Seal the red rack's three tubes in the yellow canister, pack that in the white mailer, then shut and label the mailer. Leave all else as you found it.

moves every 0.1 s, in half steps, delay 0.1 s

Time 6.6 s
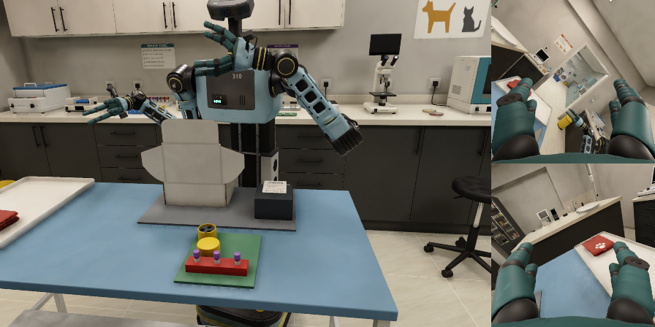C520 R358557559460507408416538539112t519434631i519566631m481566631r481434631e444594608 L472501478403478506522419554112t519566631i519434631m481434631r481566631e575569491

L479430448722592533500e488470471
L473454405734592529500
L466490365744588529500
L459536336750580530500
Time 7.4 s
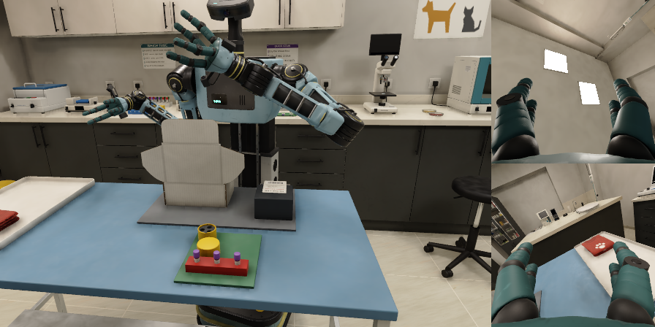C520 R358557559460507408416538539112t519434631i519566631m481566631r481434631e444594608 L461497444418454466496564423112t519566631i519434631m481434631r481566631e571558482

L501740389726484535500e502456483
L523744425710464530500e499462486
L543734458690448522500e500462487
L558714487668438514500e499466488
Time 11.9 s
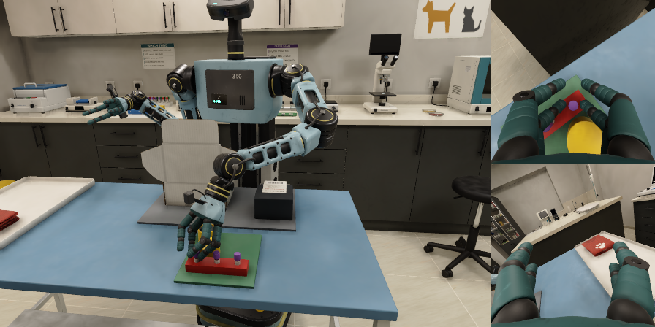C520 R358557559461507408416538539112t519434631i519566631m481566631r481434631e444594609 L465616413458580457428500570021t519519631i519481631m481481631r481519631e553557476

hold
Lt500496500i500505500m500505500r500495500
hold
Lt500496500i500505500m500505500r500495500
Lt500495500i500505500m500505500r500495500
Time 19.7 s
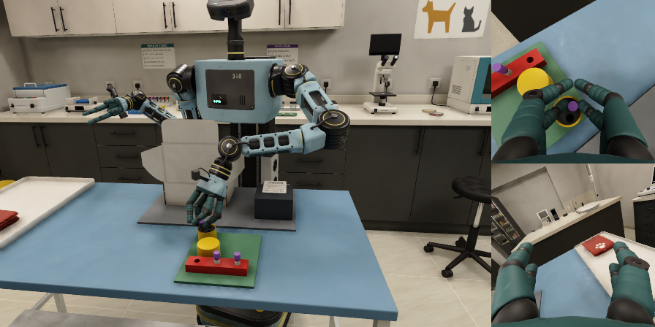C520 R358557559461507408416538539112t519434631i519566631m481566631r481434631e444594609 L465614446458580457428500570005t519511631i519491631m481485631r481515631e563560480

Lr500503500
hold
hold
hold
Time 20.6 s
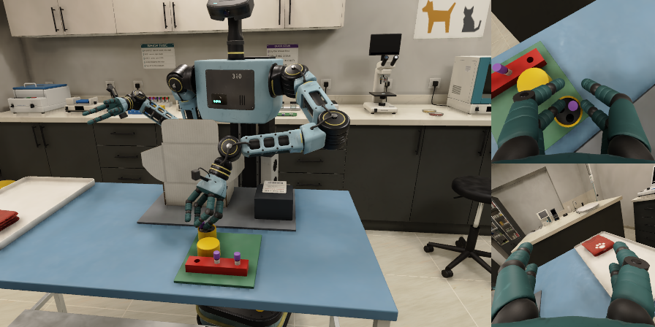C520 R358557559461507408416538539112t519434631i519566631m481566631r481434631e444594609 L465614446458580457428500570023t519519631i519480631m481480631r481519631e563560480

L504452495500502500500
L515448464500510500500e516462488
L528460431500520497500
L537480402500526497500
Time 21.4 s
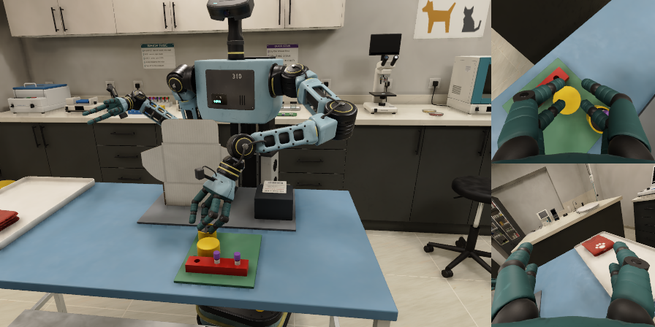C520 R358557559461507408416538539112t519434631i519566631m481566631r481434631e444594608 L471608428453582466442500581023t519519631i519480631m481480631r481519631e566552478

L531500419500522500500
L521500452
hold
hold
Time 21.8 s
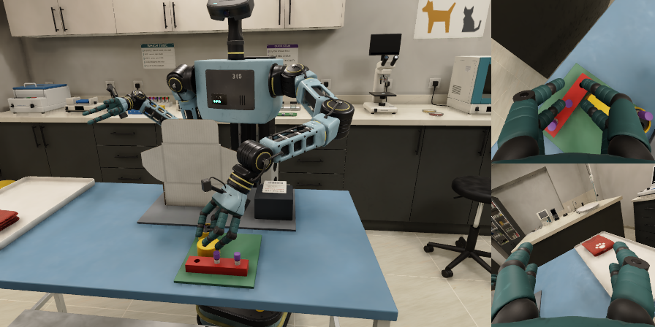C520 R358557559461507408416538539112t519434631i519566631m481566631r481434631e444594609 L476608414449582473452499588023t519519631i519480631m481480631r481519631e563551476

hold
hold
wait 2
L501516502
L500530503
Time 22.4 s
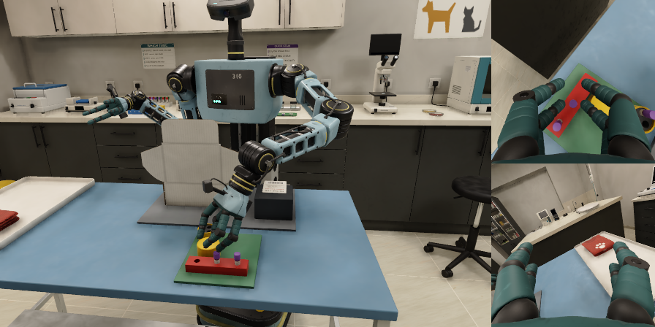C520 R358557559461507408416538539112t519434631i519566631m481566631r481434631e444594609 L477608412449582474454500589023t519519631i519480631m481480631r481519631e563551476

L500542503
L501540502
L501528502
hold
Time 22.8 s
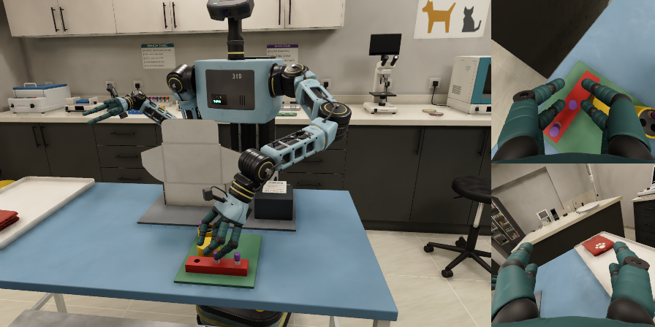C520 R358557559461507408416538539112t519434631i519566631m481566631r481434631e444594609 L477614412449582474454500589023t519519631i519480631m481480631r481519631e561554477

hold
L501500502
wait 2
Lt500495500i500506500m500505500r500495500
hold
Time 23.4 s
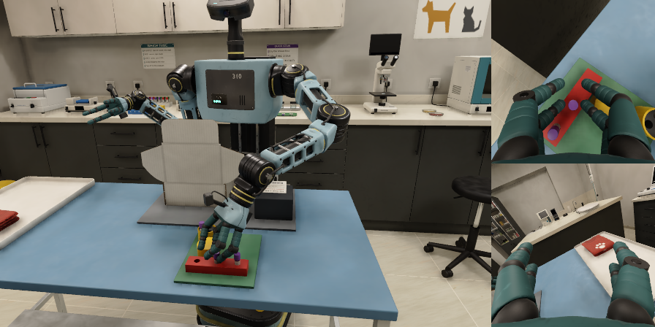C520 R358557559461507408416538539112t519434631i519566631m481566631r481434631e444594609 L477616412449582474454500589023t519519631i519480631m481480631r481519631e561554477

Lt500495500i500506500r500495500
Lt500495500i500506500m500505500r500495500
Lt500495500i500506500m500505500r500495500
Lt500495500i500506500m500499500r500500499
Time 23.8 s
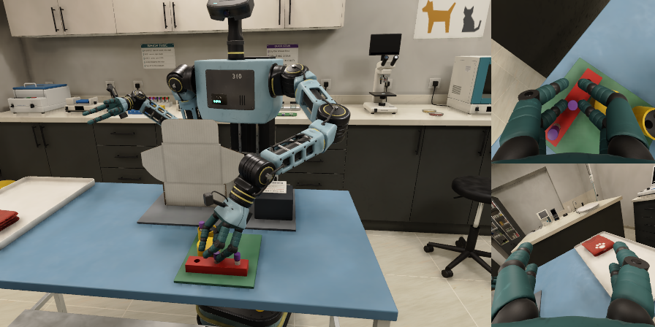C520 R358557559461507408416538539112t519434631i519566631m481566631r481434631e444594609 L477616412449582474454500589012t519514631i519486631m481484631r481515631e561554477

Lt500495500i500506500m500499500r500500499
Lt500495500i500505499
Lt500499500i500502499m500502499r500499500
Lt500498498i500506497m500508497r500494498
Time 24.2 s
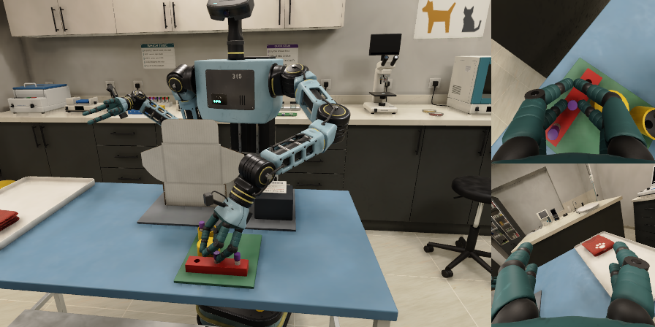C520 R358557559461507408416538539112t519434631i519566631m481566631r481434631e444594609 L477616412449582474454500589000t519508631i519493632m481484632r481515631e561554477

Li500505498m500507498
Lt500495497i500510495m500511496r500490496
Lt500498499i500504498m500505498r500495498
Lr500495499
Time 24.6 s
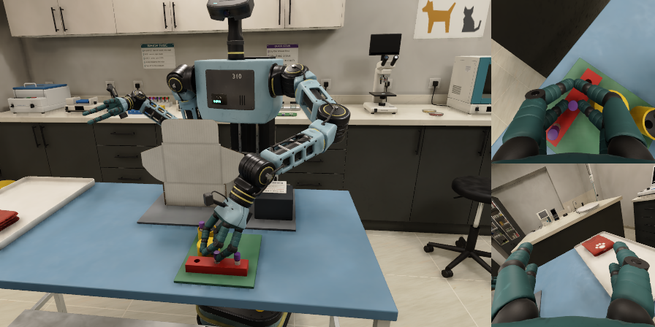C520 R358557559461507408416538539112t519434631i519566631m481566631r481434631e444594609 L477616412449582474454500589000t519507630i519494631m481486631r481514631e561554477

hold
Lm500505499
hold
L500496503r500495498
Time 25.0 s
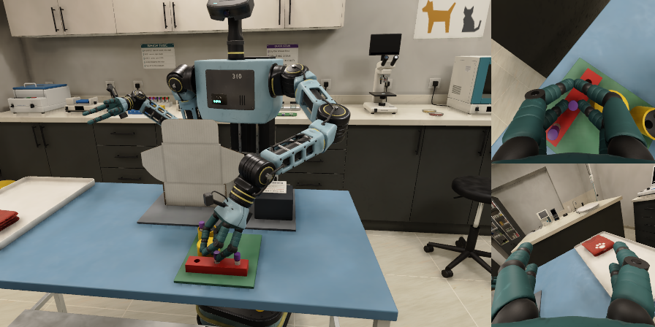C520 R358557559461507408416538539112t519434631i519566631m481566631r481434631e444594609 L477616412449582474454500589000t519507630i519495630m481486631r481514631e561554477

L500478503t500499499i500503498
L501454502500502500500m500505498
L501428504500508500500t500499500i500503499e512470493
L500414513500516500500e514464492
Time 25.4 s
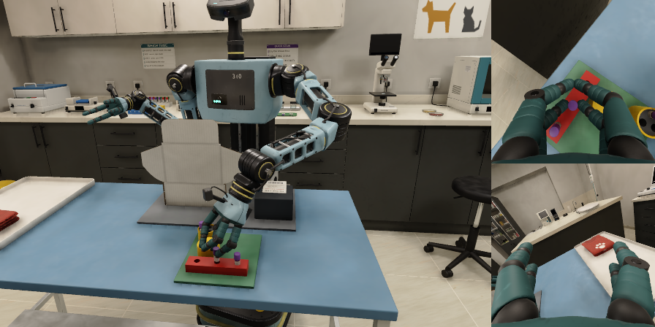C520 R358557559461507408416538539112t519434631i519566631m481566631r481434631e444594609 L477612413449582474454500589000t519508630i519495630m481486631r481514631e562553477

L491424542500524500500t500498500e523468498
L482444576500528500500
L476470601500528500500
L472486616500528500500
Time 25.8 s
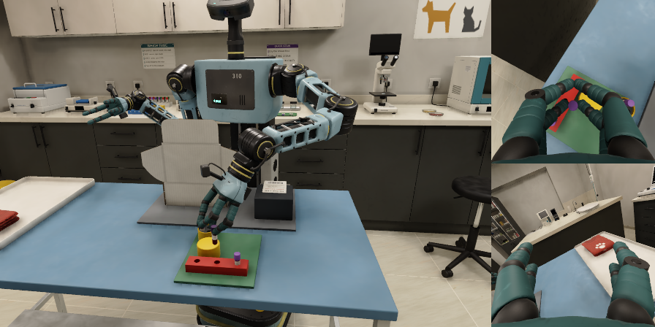C520 R358557559461507408416538539112t519434631i519566631m481566631r481434631e445594608 L476601418446582479464500593000t519508631i519494631m481486631r481514631e565548476

L471496622500526500500
L473500618502526499500
L478508597503520500500
L485516569503516500500
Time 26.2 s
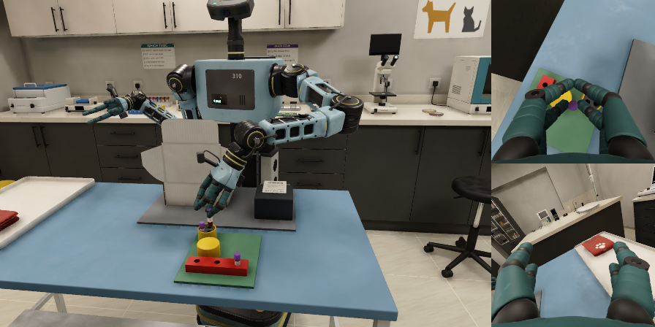C520 R358557559461507408416538539112t519434631i519566631m481566631r481434631e444594608 L471599439444582488479501598000t519508631i519494631m481486631r481514631e570548478

L490516540
hold
L499502508
hold
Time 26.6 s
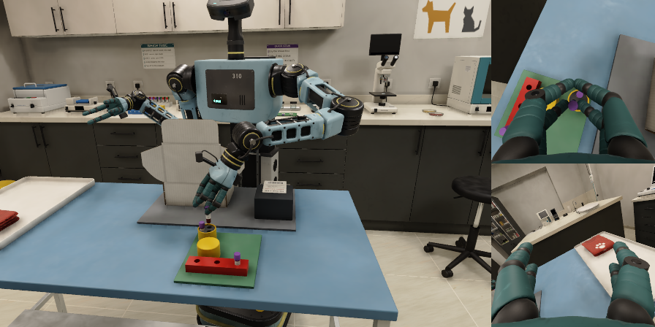C520 R358557559461507408416538539112t519434631i519566631m481566631r481434631e444594608 L469601445443582491485500599000t519508631i519494631m481486631r481514631e571550479

hold
hold
L501514502
L501528502
L500538503
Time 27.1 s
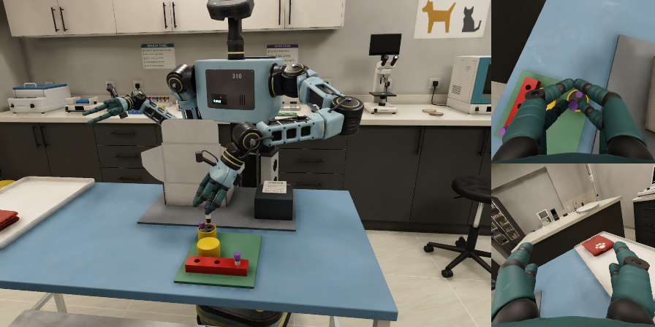C520 R358557559461507408416538539112t519434631i519566631m481566631r481434631e444594608 L469602446443582492485500599000t519508631i519494631m481486631r481514631e571550479

L501538504
L501534502
L501528502e497504500
L501526502
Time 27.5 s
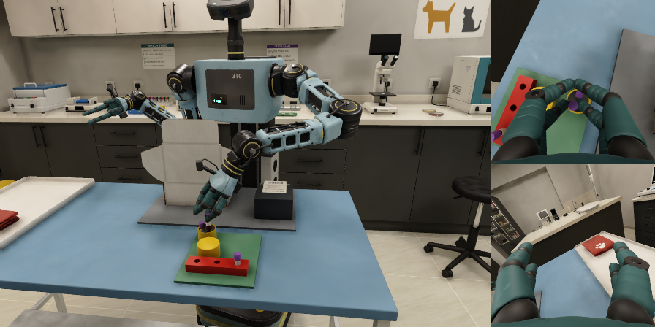C520 R358557559461507408416538539112t519434631i519566631m481566631r481434631e444594608 L469608446443582492485499599000t519508631i519494631m481486631r481514631e570552479

L501524502
L501524502
L501522502
L501516502
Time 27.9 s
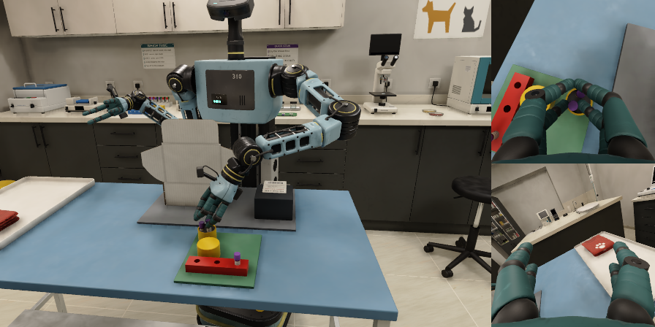C520 R358557559460507408416538539112t519434631i519566631m481566631r481434631e444595609 L469612446443582492485499599000t519508631i519494631m481486631r481514631e569553479

hold
hold
hold
hold
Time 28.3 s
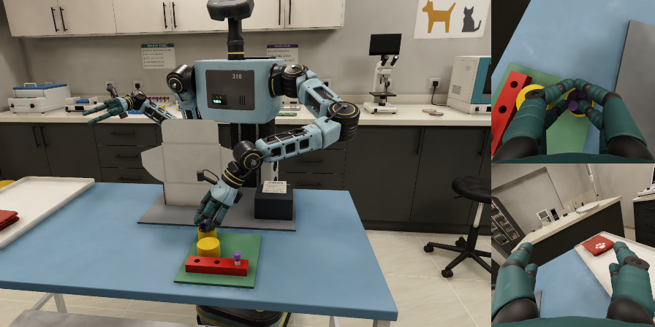C520 R358557559461507408416538539112t519434631i519566631m481566631r481434631e444595609 L469615446443582492485499599000t519508631i519494631m481486631r481514631e569554479

Lt500499500i500502499m500504499r500496499
Lt500504500i500496500m500500499r500500499
Lt500510500i500489500m500496500r500504500
Lt500511500i500487500m500495500r500505500
Lm500495500r500505500
Lm500497500r500503500
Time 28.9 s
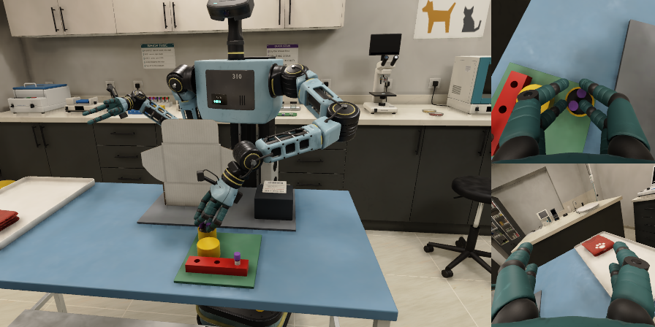C520 R358557559461507408416538539112t519434631i519566631m481566631r481434631e444595609 L469615446443582492485499599017t519517631i519484631m481482631r481518631e569554479

hold
hold
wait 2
L503472500
L507448492500496500500
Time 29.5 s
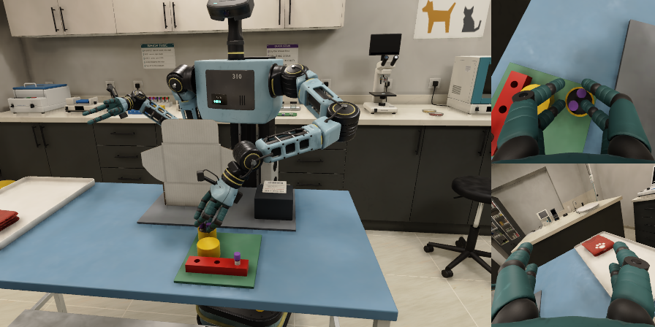C520 R358557559461507408416538539112t519434631i519566631m481566631r481434631e444595609 L469614446443582492485499599022t519519631i519481631m481480631r481520631e569554479

L524446462499484498500
L544462429500472497500
L559482403500462497500
L567496389500458497500
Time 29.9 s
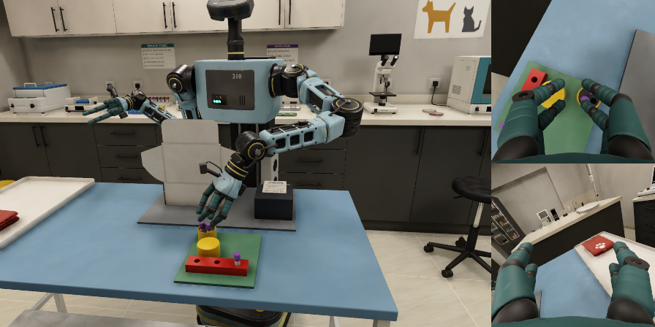C520 R358557559461507408416538539112t519434631i519566631m481566631r481434631e444595609 L472607440445582488478500598023t519519631i519481631m481480631r481520631e571551479

L569504385500456497500e500490497
L570506387500456497500e492492493
L563506400500460497500e490492493
L551504419499466498500
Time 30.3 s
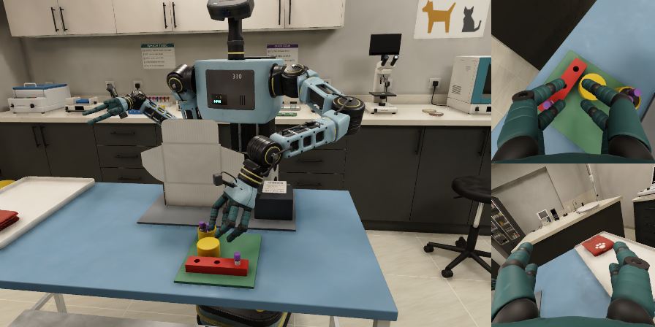C520 R358557559461507408416538539112t519434631i519566631m481566631r481434631e444594609 L484608419451584475453499588023t519519631i519481631m481480631r481520631e572550479

L532502449499478498500
L516500475
hold
hold
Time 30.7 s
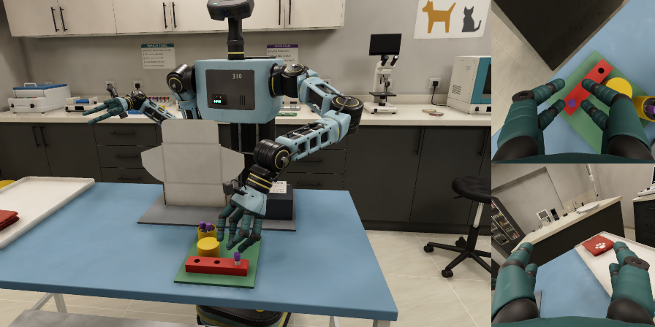C520 R358557559461507408416538539112t519434631i519566631m481566631r481434631e444594609 L489608411455584469443499582023t519519631i519481631m481480631r481520631e570549478

hold
L500514500
L500530500
L498542501
L500542503
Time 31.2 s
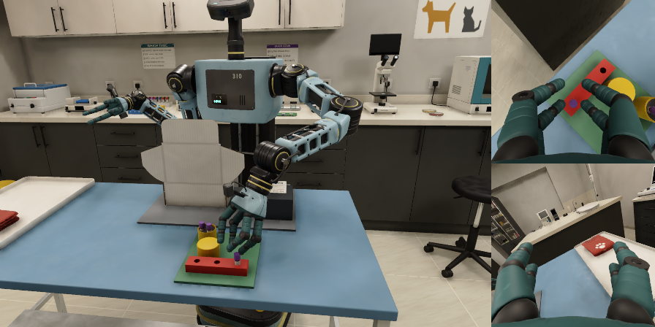C520 R358557559461507408416538539112t519434631i519566631m481566631r481434631e444594609 L490610410455584469442500582023t519519631i519481631m481480631r481520631e570550478

L500528503
hold
L501504502
hold
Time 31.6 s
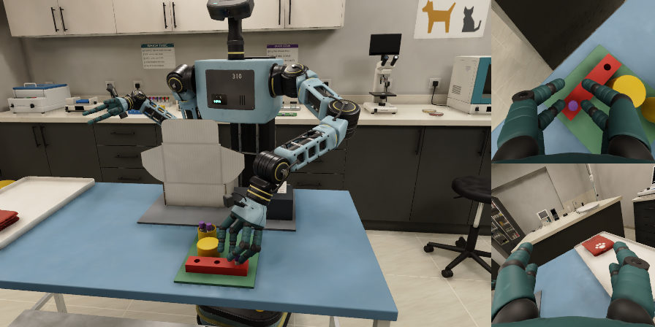C520 R358557559461507408416538539112t519434631i519566631m481566631r481434631e444594609 L489616410455584469442500582023t519519631i519481631m481480631r481520631e568552478

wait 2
Lt500496500i500504500m500505500r500495500
hold
Lt500496500r500495500
Lt500496500i500504500m500505500r500495500
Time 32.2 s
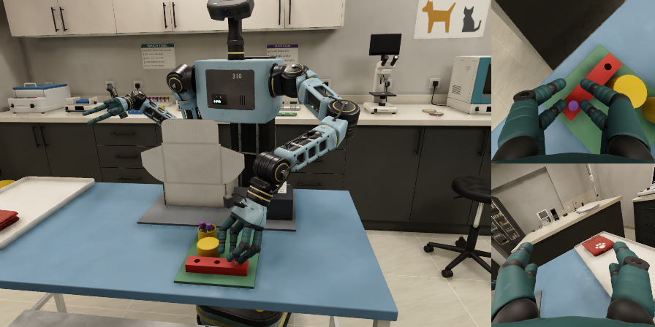C520 R358557559461507408416538539112t519434631i519566631m481566631r481434631e444594609 L489616410455584469442500582017t519517631i519483631m481483631r481517631e568552478

Lt500496500i500504500m500505500r500495500
Lt500496500i500504500m500501500r500499500
Lt500496501i500504501m500499500r500501500
Lt500496500i500504500r500500499
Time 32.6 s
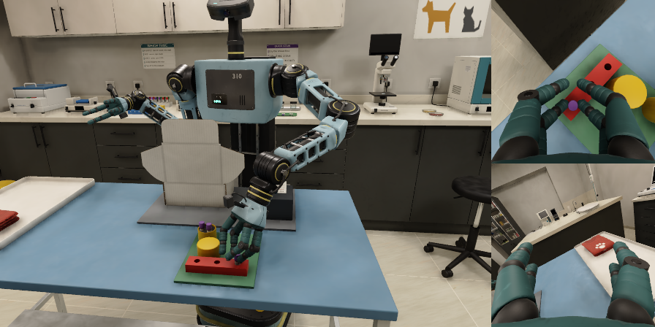C520 R358557559461507408416538539112t519434631i519566631m481566631r481434631e444594609 L489616410455584469442500582009t519512631i519487631m481486632r481514632e568552478

Lt500495500i500504500
Lt500494500i500505500
Li500505500
Lt500499500i500501500m500503499r500499500
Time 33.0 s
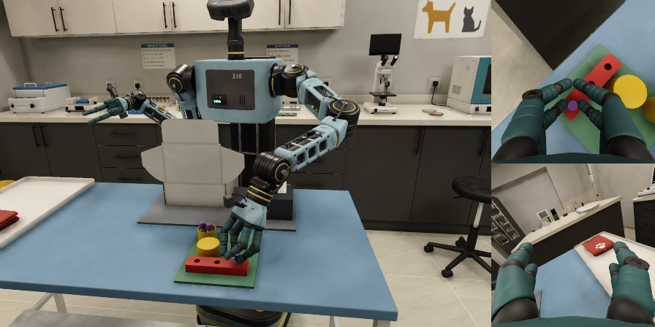C520 R358557559461507408416538539112t519434631i519566631m481566631r481434631e444594609 L489616410455584469442500582000t519507631i519492631m481484632r481515631e568552478

Lt500498498i500504498m500507498r500495499
hold
Lt500496498i500506497m500507498r500493498
Li500505498
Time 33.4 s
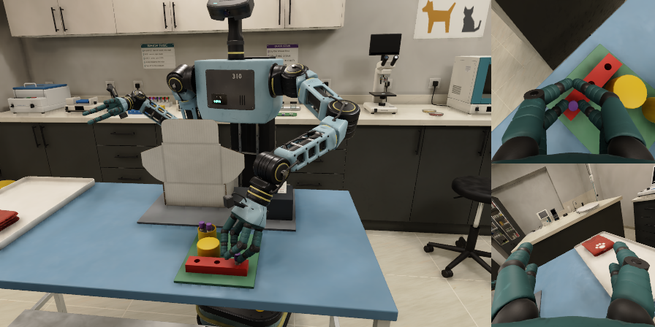C520 R358557559461507408416538539112t519434631i519566631m481566631r481434631e444594609 L489616410455584469442500582000t519506631i519493631m481486631r481514631e568552478

hold
Lr500494498
L501494502
L501478502
L501456502500498500500t500497499
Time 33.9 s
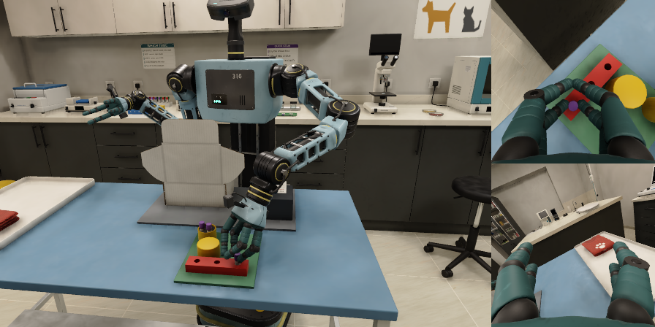C520 R358557559461507408416538539112t519434631i519566631m481566631r481434631e444594609 L489616410455584469442500582000t519505631i519493631m481486631r481514631e568552478

L501430504500490500500
L496414511500480500500i500504498
L483424538500474500500
L468444567500470500500
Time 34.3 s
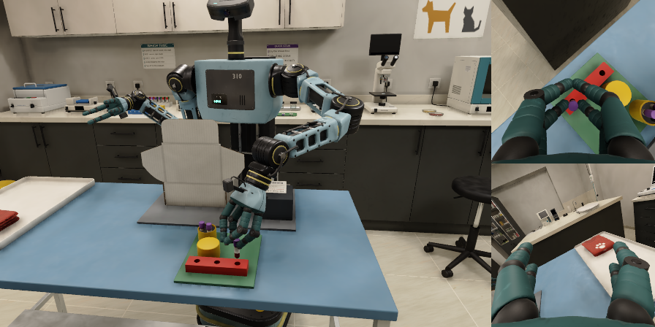C520 R358557559461507408416538539112t519434631i519566631m481566631r481434631e444594608 L489607410457584467439500579000t519505631i519493631m481486631r481514631e571549478

L454468592500468500500t500498499e504490499
L447484605500470500500
L443494613500472500500
L443498613500472500500
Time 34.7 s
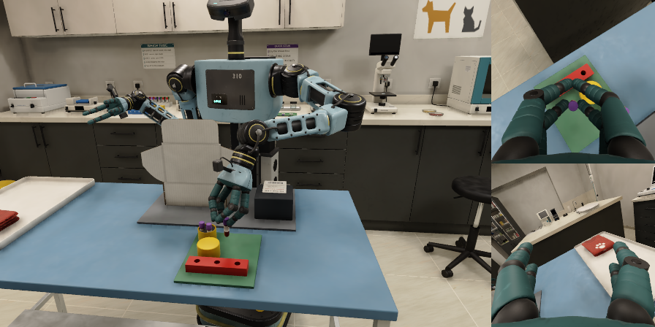C520 R358557559460507408416538539112t519434631i519566631m481566631r481434631e444594608 L483599423464584460426500567000t519505631i519493631m481486631r481514631e572547478

L444498612500472500500
L445500607501474502500
L456506588501478502500i500504498e453520490
L470514563500484500500
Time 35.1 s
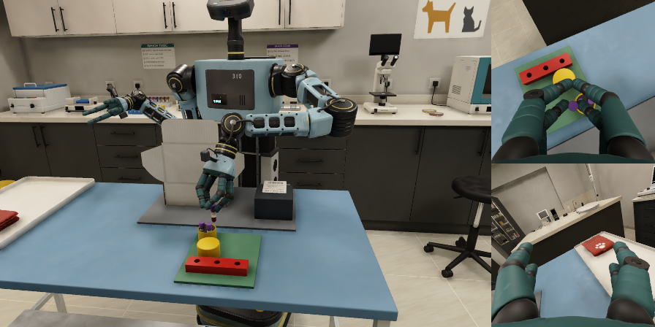C520 R358557559460507408416538539112t519434631i519566631m481566631r481434631e444594608 L473599443471584454416500554000t519506631i519493631m481486631r481514631e566550477

L485514536
L493508518
hold
hold
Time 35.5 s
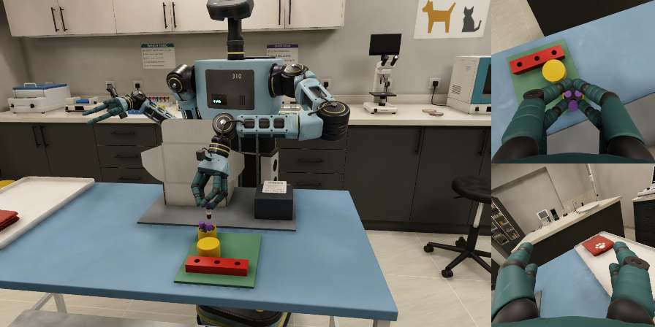C520 R358557559460507408416538539112t519434631i519566631m481566631r481434631e444594609 L470601449474584452413500549000t519506631i519493631m481486631r481514631e561553476

hold
L500514500
L500528500
L501538502i500503499
L501536502t500498499
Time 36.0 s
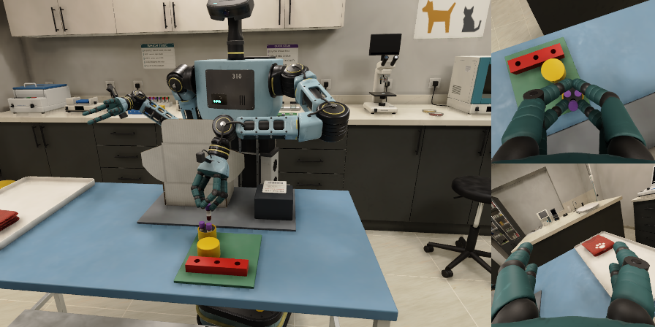C520 R358557559461507408416538539112t519434631i519566631m481566631r481434631e444594609 L470603449474584452413500549000t519506631i519493631m481486631r481514631e561553476

L501532502
L501528502i500503498
L501526502
L501526502
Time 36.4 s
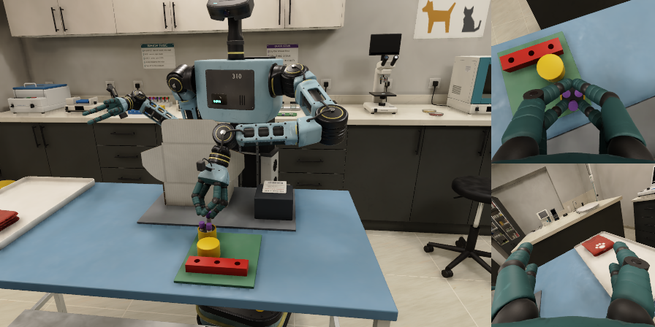C520 R358557559461507408416538539112t519434631i519566631m481566631r481434631e444594609 L470609449474584452413500549000t519505631i519492631m481486631r481514631e561556477

L501524502
L501522502
L501516502
hold
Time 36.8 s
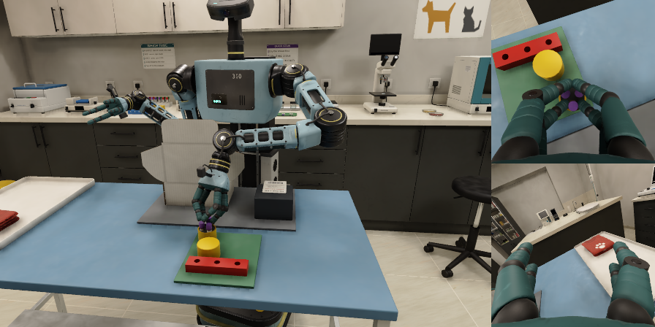C520 R358557559461507408416538539112t519434631i519566631m481566631r481434631e444594609 L470613449474584452413500549000t519505631i519492630m481486631r481514631e560558478

hold
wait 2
Lt500500499i500502499m500505498r500495498
Lt500507500i500496500m500501499r500499499
Lt500513501i500489501m500496500r500504500
